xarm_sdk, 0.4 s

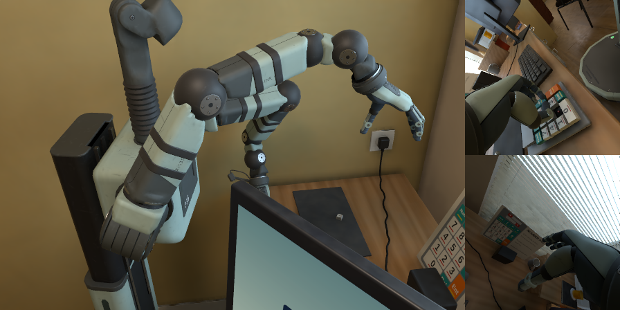R 562 15 565, 0 0 -100, 100 0 0, 81, tips 13 -10 103, 18 89 104, 3 90 105, -11 90 102. L 258 295 42, 1 0 -100, -35 94 0, 1, tips 14 -29 90, 15 -49 91, 5 -36 59, -8 -34 53. Base. Camera 402 -822 1065, -16 81 -56, 99 16 -6
right.set_servo_cartesian([561.8, 14.8, 564.9, -179.9, 0.1, 90.0])
right.set_gripper_position(850)
right.move_thumb(12.5, -10.3, 103.3)
right.move_index(17.8, 89.0, 104.3)
right.move_middle(3.3, 89.6, 105.3)
right.move_ring(-10.6, 89.9, 102.2)
left.set_servo_cartesian([257.9, 295.0, 41.6, 179.9, 0.4, -159.3])
left.set_gripper_position(6)
left.move_thumb(14.4, -29.1, 90.0)
left.move_index(15.3, -48.9, 90.9)
left.move_middle(5.4, -35.6, 59.0)
left.move_ring(-8.3, -33.8, 52.9)
base.move(0.0, 0.0, 0.0)

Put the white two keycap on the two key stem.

right.set_servo_cartesian([562.6, 15.0, 564.3, -179.9, 0.1, 90.0])
left.set_servo_cartesian([350.4, 323.4, 45.7, 180.4, 0.3, -142.0])
left.set_gripper_position(118)
left.move_thumb(14.3, -23.2, 90.9)
left.move_index(14.3, -55.7, 91.7)
left.move_middle(5.3, -36.3, 61.9)
left.move_ring(-8.3, -34.0, 55.0)
